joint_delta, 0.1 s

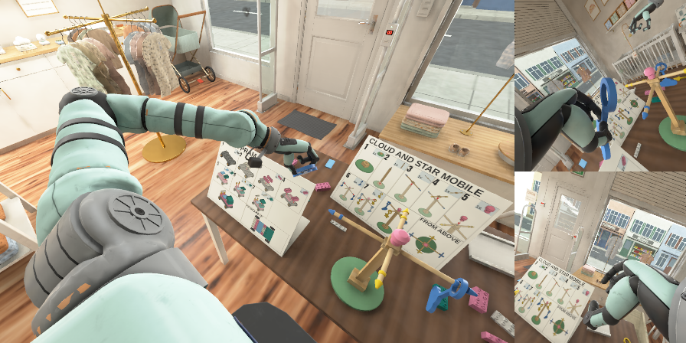R joints 32 82 -24 130 57 -51 92, 482 -238 439, 37 45 -81, 92 -7 38, 22, tips 13 15 90, 14 63 91, 6 36 62. L joints 41 90 -50 124 100 -19 9, 432 216 364, 15 -40 -90, -75 55 -37, 0, tips 14 -28 91, 16 -45 92, 5 -37 57. Torso joints 338. Base. Head 42 44. Camera 77 51 750, 50 48 -72, 67 -74 -3

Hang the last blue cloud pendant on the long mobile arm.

R503498499504499493505501t500500500i500500500m500500500 L495504503500513503485499t500497499i500503499m500500500 B517475522 E500500
